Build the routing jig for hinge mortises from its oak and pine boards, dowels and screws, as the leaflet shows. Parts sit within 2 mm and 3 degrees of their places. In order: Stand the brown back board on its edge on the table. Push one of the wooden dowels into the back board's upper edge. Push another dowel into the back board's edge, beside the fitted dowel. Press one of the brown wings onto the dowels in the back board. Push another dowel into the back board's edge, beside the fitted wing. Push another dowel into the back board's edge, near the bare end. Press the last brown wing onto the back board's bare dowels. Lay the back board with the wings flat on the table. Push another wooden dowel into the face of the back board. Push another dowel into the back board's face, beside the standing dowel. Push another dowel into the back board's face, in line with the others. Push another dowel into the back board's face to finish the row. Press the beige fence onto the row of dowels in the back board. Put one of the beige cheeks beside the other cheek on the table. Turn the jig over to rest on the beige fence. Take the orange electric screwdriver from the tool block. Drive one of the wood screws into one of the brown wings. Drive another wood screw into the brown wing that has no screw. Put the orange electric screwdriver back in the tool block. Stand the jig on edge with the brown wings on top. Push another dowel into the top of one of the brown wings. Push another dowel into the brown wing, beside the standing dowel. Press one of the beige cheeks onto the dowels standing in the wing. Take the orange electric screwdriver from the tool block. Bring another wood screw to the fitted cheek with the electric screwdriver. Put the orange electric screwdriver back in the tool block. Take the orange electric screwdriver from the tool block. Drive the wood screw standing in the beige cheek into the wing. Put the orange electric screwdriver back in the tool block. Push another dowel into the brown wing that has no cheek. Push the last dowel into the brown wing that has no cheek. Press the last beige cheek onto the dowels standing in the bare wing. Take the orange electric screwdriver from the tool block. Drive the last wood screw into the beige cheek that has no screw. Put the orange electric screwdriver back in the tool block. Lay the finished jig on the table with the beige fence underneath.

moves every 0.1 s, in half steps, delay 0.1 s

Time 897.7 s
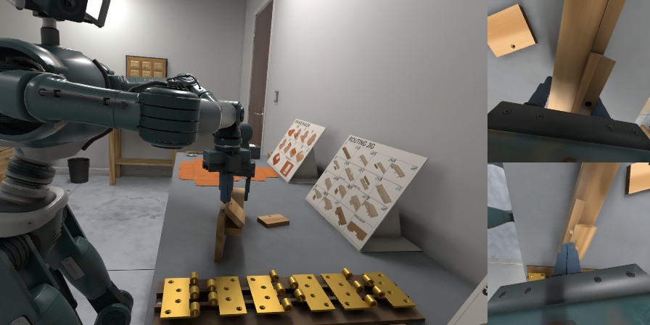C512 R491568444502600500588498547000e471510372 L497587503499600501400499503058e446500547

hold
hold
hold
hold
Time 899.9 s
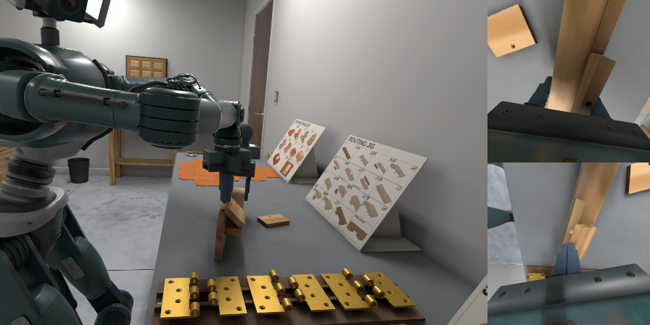C512 R491568444502600500588498547000e471510372 L497587503499600501400499503058e446500547

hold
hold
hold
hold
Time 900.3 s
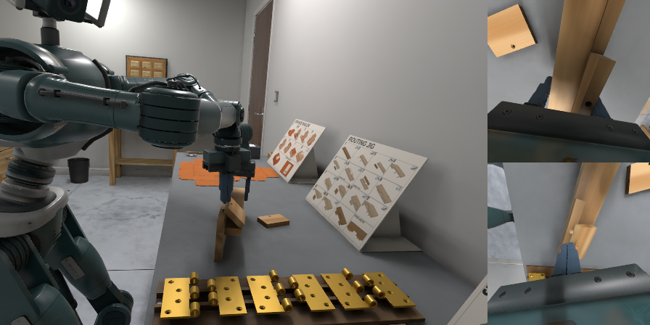C512 R491568444502600500588498547000e471510372 L497587503499600501400499503058e446500547

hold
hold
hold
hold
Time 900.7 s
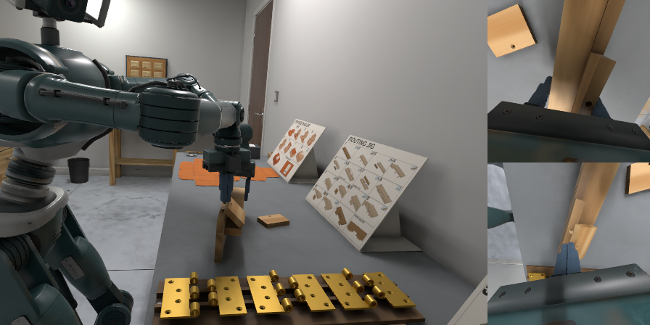C512 R491568444502600500588498547000e471510372 L497587503499600501400499504058e446500547

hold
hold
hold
R500474500
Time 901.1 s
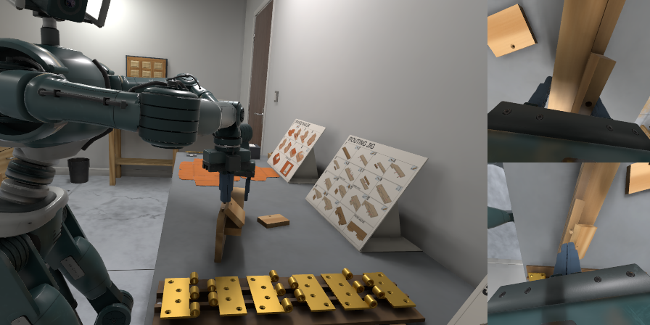C512 R491568444502600500588498547000e471510372 L497587503499600501400499503058e446500547

R500450500500498500500
R500454500502490503500
R500472500502480508540
R503482501504466511540
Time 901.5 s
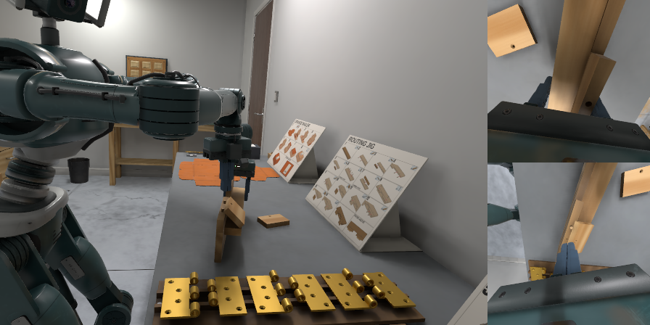C512 R491560444501600501587499549000e471507372 L497587503499600501400499503058e446500547

R504482500507454512540
R511486498511444514540
R518492494515436517540
R522500494519430517540
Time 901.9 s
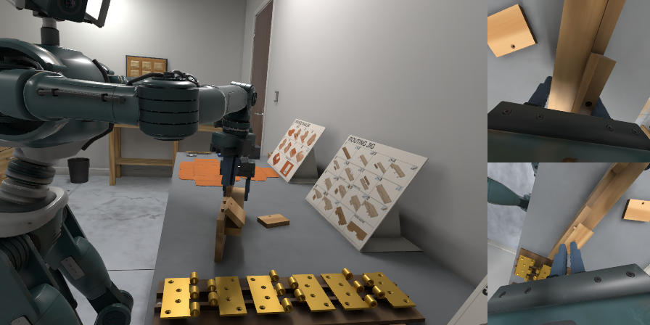C512 R492556444490599505563502578013e471507371 L497587503499600501400499504058e446500547

R524506493521428516540
R524510493524428514540
R524510493526430513540
R524510493529432513536
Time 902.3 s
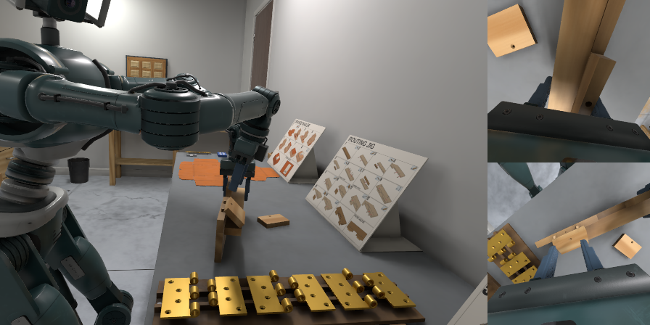C512 R497558443474596512517492598049e471511373 L497587503499600501400499504058e446500547

R522508494532432511500
R522510494536434509500
R524508493537434508500
R523510491539436507500
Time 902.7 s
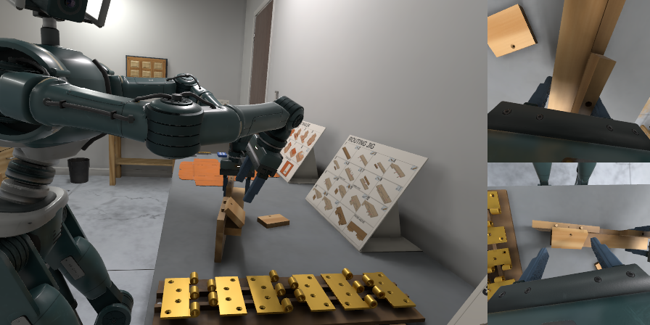C512 R502559441459589518471468590080e472515377 L497587503499600501400499504058e446500547

R524508493544438507500
R524510493545440506500
R520512495547440505500
R512516497548444502500
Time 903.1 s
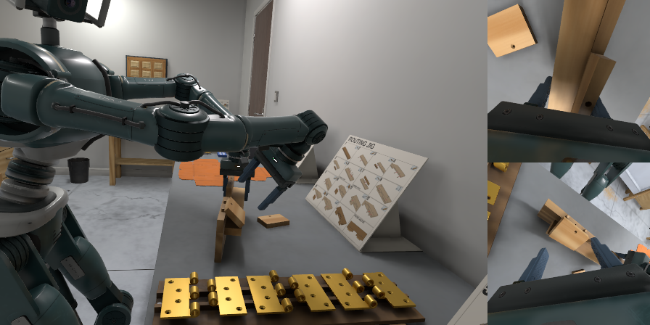C512 R506561440447581524443445561080e473518386 L497587503499600501400499504058e446500547

R504520500547450500500
R497518502539460500500
R490514506532468500500
R488514507522480501500
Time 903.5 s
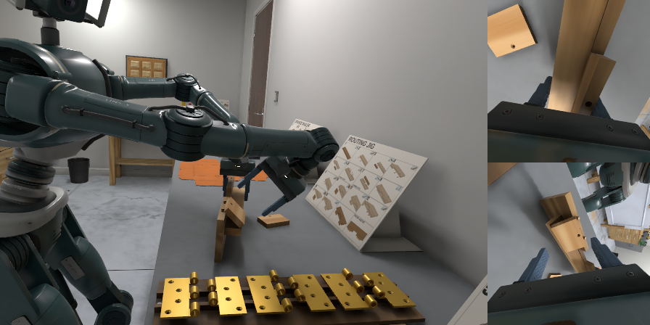C512 R507564440436571528429431513080e473520396 L497587503499600501400499503058e446500547

R487514505512488500500
R491510505
R497504502502498499500
hold
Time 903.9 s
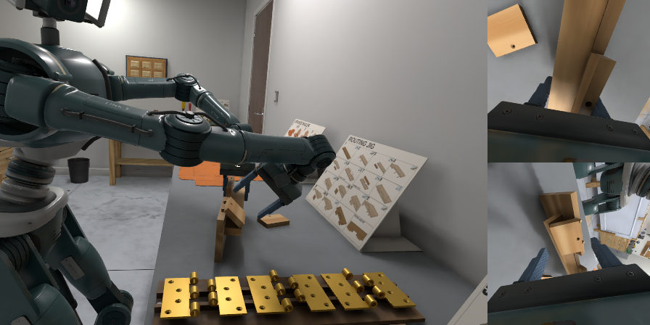C512 R505567441433569529428430502080e473522396 L497587503499600501400499503058e446500547

hold
hold
hold
R502502499
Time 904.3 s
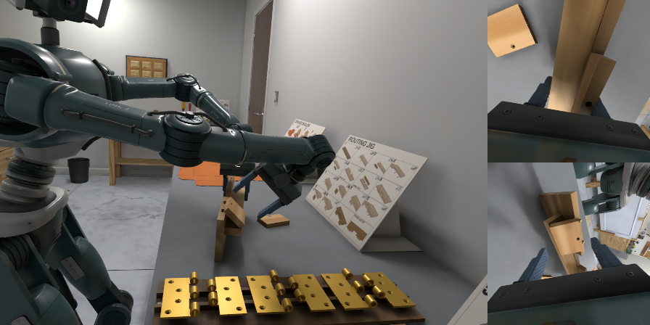C512 R505567441434569529428430501080e473522396 L497587503499600501400499503058e446500547

hold
hold
hold
hold
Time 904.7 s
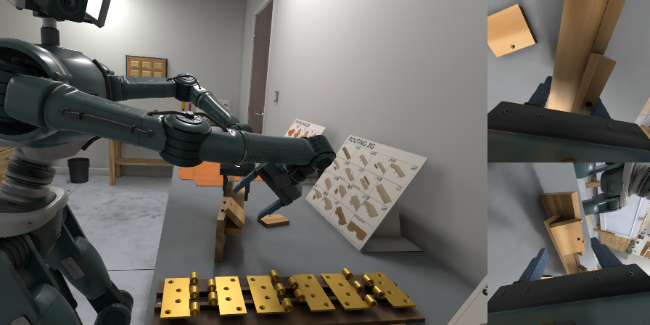C512 R505567441434569529428430501080e473522396 L497587503499600501400499503058e446500547

R486516508
R471532517499500498500
R466538518 L503502501
R470532513
